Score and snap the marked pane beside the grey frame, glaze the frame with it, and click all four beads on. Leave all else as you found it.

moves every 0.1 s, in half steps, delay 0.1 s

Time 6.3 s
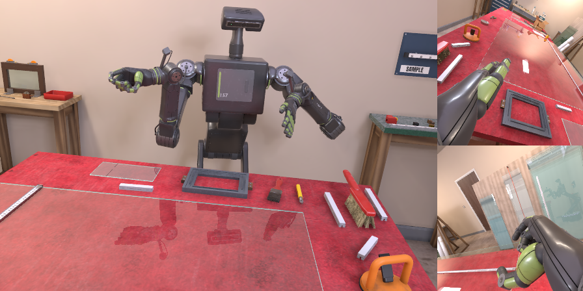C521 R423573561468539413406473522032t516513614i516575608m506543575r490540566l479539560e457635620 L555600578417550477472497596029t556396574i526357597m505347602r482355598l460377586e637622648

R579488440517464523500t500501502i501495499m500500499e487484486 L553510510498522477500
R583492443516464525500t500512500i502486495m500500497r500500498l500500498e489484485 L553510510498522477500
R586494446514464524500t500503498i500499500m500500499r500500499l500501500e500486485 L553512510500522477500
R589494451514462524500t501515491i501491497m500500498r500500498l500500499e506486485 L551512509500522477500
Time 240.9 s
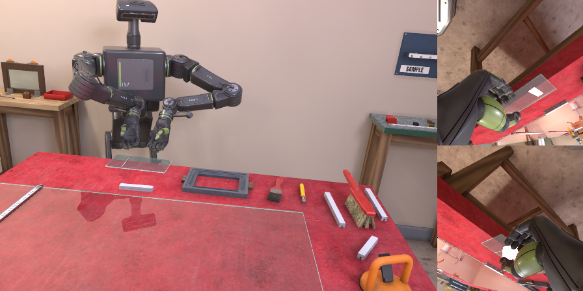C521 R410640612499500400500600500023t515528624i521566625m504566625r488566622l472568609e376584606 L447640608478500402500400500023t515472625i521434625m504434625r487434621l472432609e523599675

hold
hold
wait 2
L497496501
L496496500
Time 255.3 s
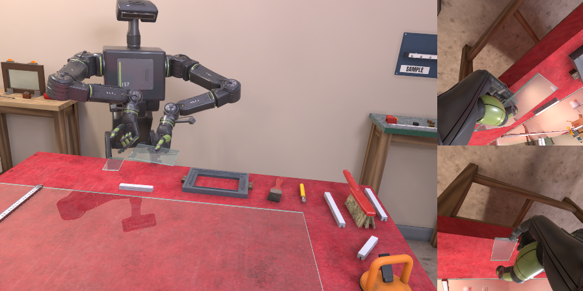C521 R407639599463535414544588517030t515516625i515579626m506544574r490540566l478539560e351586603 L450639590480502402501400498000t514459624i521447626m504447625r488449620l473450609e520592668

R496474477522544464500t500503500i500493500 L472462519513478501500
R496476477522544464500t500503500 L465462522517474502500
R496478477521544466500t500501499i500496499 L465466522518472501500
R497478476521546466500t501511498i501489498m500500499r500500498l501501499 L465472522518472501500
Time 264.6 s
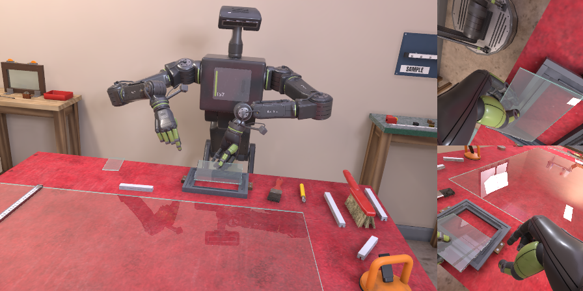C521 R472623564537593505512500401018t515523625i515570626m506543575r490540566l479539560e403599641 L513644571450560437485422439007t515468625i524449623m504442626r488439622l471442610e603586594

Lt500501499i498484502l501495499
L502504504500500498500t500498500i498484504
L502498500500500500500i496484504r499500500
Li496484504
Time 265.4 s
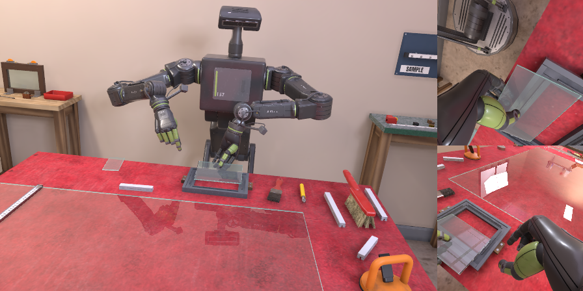C521 R472623564537593505512500401018t515523625i515570626m506543575r490540566l479539560e403599641 L513644571451560437485423438019t515468625i518429626m504438625r487438622l472436609e603586594

L502496504500500498500i503510499
L502496504499500492500
L500496502498500484500r501501500
L498498500496500476500
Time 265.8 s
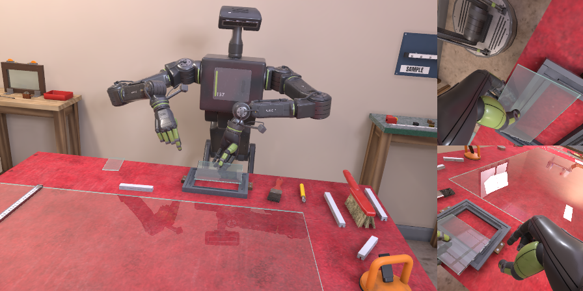C521 R473623564537593505512500401018t515523625i515570626m506543575r490540566l479539560e403599641 L513644571454563437480423439014t515468625i521439626m504438625r487438621l472437609e600585593

L498498502497500470500
L498498502497500468500
L500498504497500468500r499500500
L501496508499500474500i500501499
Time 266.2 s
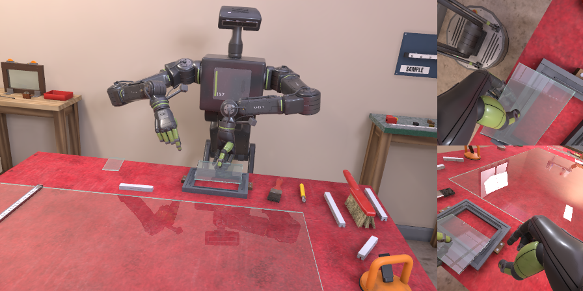C521 R472623564537593505512500401018t515523625i515570626m506543575r490540566l479539560e403599641 L513644571470570435462429441014t515468625i521438626m504438625r488439622l472437609e587581590

L503496514500500484500
L502496518499500492500
L504496522
L504496524
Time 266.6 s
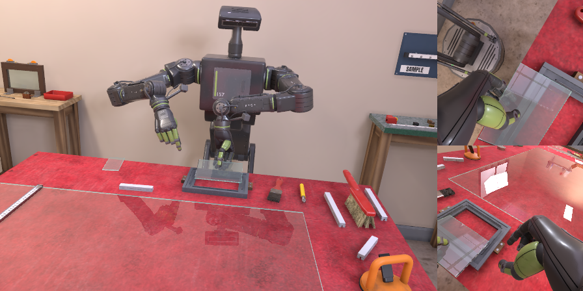C521 R472623564537593505512500401018t515523625i515570626m506543575r490540566l479539560e403599641 L513644574476572434456432442014t515468625i521439625m504438625r487439622l472437609e583579589

L505494525
L503494526
L504496524
L502496520
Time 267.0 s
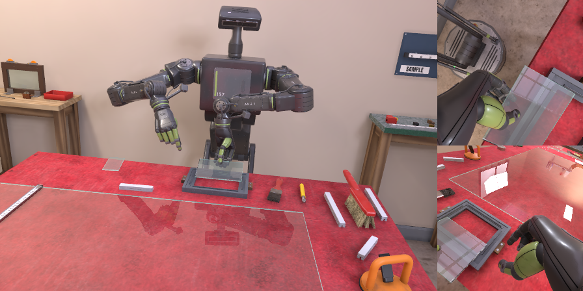C521 R472623564537593505512500401018t515523625i515570626m506543575r490540566l479539560e403599641 L514644579476571434456432442014t515468625i521439625m504438625r487439622l472437609e584579589

L503498514
hold
hold
hold
Lt500503500i500496501m500497501r500496500l500496500
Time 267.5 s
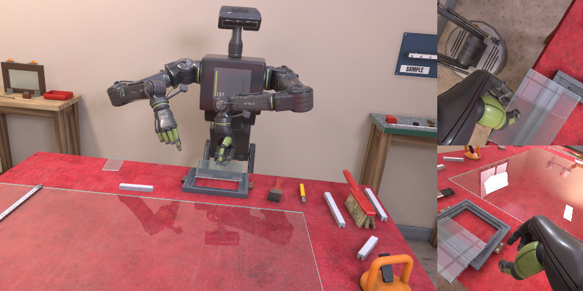C521 R472623564537593505512500401018t515523625i515570626m506543575r490540566l479539560e403599641 L514644581476572434456432441014t515468625i521439625m504438625r487439622l472437609e583579589

hold
Li500497500m500497500
hold
hold
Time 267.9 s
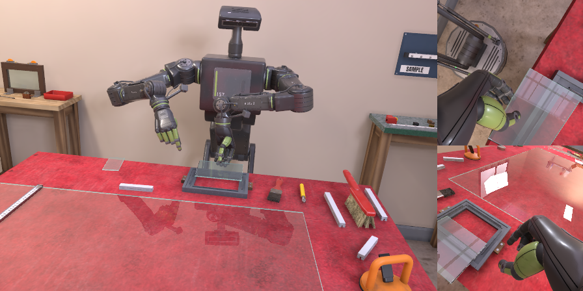C521 R472623564537593505512500401018t515523625i515570626m506543575r490540566l479539560e403599641 L514644581476572435456432441021t515471625i521435625m504435625r487435622l472433609e583579589

L502500502
L503500506
L504500517
L504498524
L503498528
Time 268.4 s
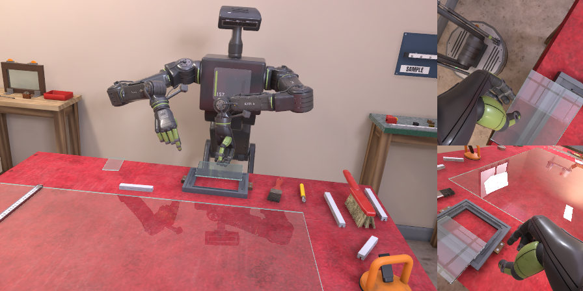C521 R472623564537593505512500401018t515523625i515570626m506543575r490540566l479539560e403599641 L515644584476572435456432441021t515471625i521435625m504435625r487435622l472433609e583580589

L503498526
hold
L504498504
hold
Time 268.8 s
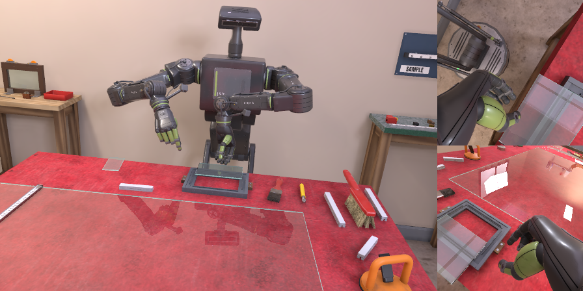C521 R472623564537593505512500401018t515523625i515570626m506543575r490540566l479539560e403599641 L515644587476572435456432441021t515471625i521435625m504435625r487435622l472433609e583580589

L502498502
L500498502500498502500
L500498502502490502500
L500496500506482505500
L498494500509474507500
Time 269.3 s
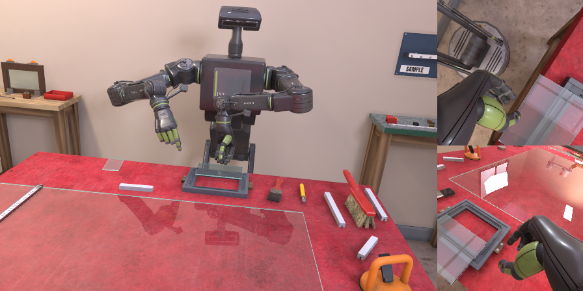C521 R472623564537593505512500401018t515523625i515570626m506543575r490540566l479539560e403599641 L515644587477572434459432440021t515471625i521435625m504435625r487435622l472433609e583580589

L496494498509470509500
L498496500511468509500
L498496498511468509500e506502501
L497494492509472509500
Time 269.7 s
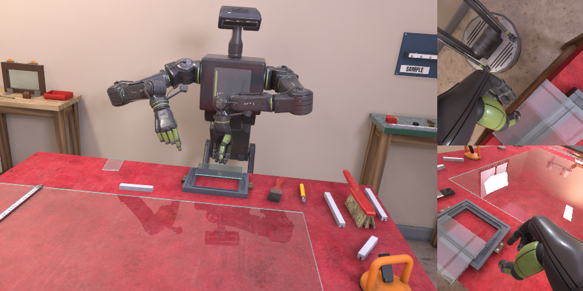C521 R472623564537593505512500401018t515523625i515570626m506543575r490540566l479539560e403599641 L514643587488577437480436426021t515471625i521435625m504435625r487435622l472433609e584582589

L497494488505478507500
L500496484504488502500
L500498482
L500496482
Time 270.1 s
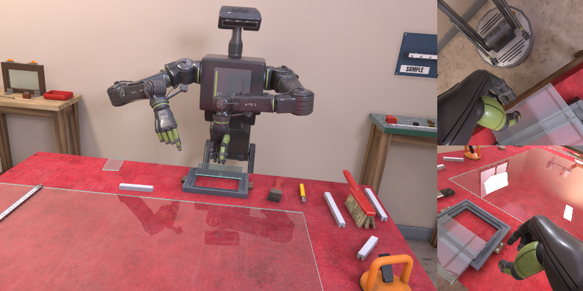C521 R472623564537593505512500401018t515523625i515570626m506543575r490540566l479539560e403599641 L514643584494579439492439421021t515471625i521435625m504435625r487435622l472433609e584582590

L500494484
L500492482
L500492478
L501494474
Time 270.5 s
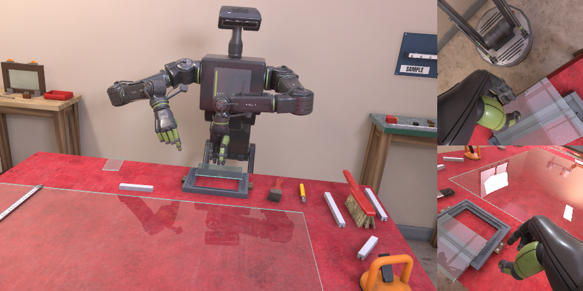C521 R472623564537593505512500401018t515523625i515570626m506543575r490540566l479539560e403599641 L513642579494579439492439421021t515471625i521435625m504435625r487435622l472433609e584582589

L501496472
L499498472
L499498474
L501498474
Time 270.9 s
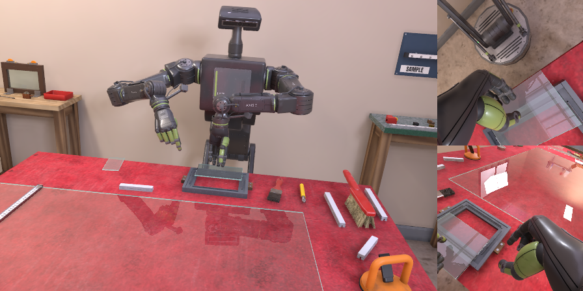C521 R472623564537593505512500401018t515523625i515570626m506543575r490540566l479539560e403599641 L512642573494579439492439421021t515471625i521435625m504435625r487435622l472433609e583582589

L501498472
L499500472
L498500476m500500501
L500500478m500499501
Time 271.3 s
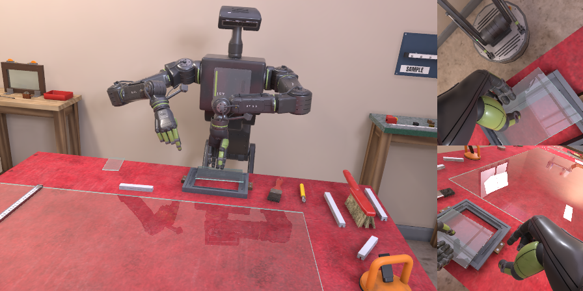C521 R472623564537593505512500401018t515523625i515570626m506543575r490540566l479539560e403599641 L512641567494579439492439421020t515471625i521435625m504436625r487435622l472433609e581582589

L502500478
L502500480m500498501
L500502478
L498502476m500497501
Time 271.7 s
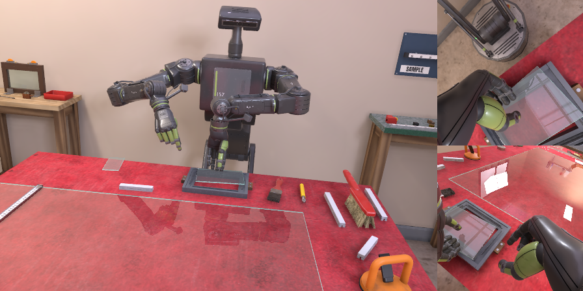C521 R472623564537593505512500401018t515523625i515570626m506543575r490540566l479539560e403599641 L511641562494579439492439421019t515471625i521435625m504438625r487435622l472433609e580582589

L499504474m500496501
L500506476m500495501
L502510482
L501510490
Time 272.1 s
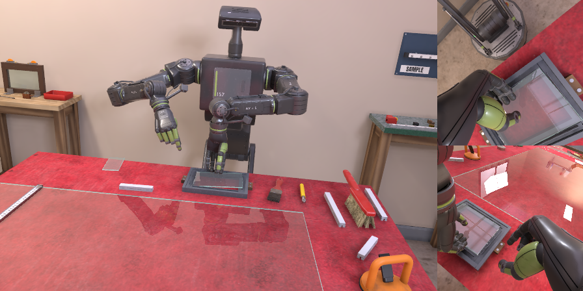C521 R472623564537593505512500401018t515523625i515570626m506543575r490540566l479539560e403599641 L511642556494579439492439421020t515471625i521435625m504436625r487435622l472433609e578583589

L502508498
L502506502
hold
L502504502498500500500
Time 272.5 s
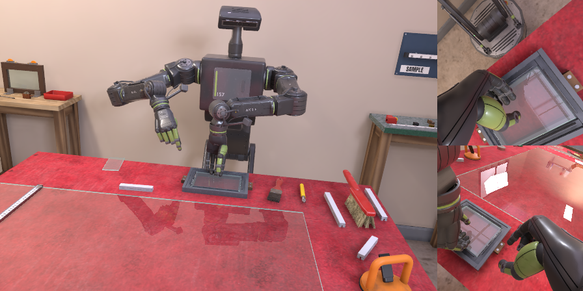C521 R472623564537593505512500401018t515523625i515570626m506543575r490540566l479539560e403599641 L511643555494579439492439421020t515471625i521435625m504437625r487435622l472433609e578583589

Lm499495502
L502500502m499494502
L503486506
L502468518
L504448543m500498500e518470500
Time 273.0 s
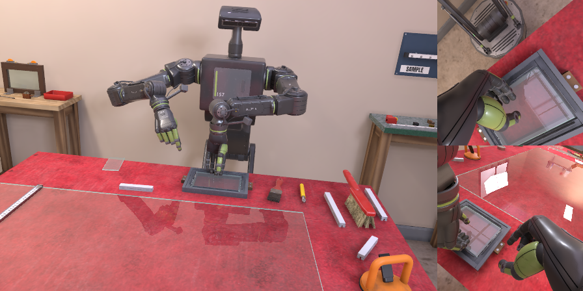C521 R472623564537593505512500401018t515523625i515570626m506543575r490540566l479539560e403599641 L511640557494579439492439421022t515471625i521435625m503432626r487435622l472433609e578582589

L506440561m501502499e520462498
L508450559m501503499
L507468547m500503499
L504478524
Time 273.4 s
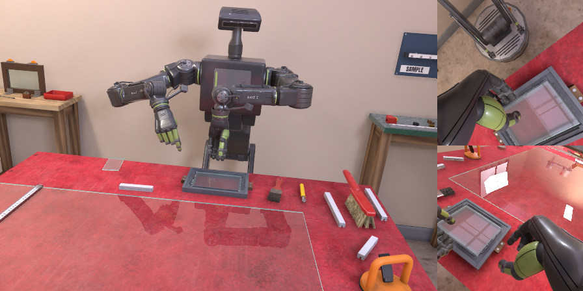C521 R472623564537593505512500401018t515523625i515570626m506543575r490540566l479539560e403599641 L512630567494578438492438422021t515471625i521435625m504434626r487435622l472433609e582576589

Lm500501500
hold
hold
Li500499501
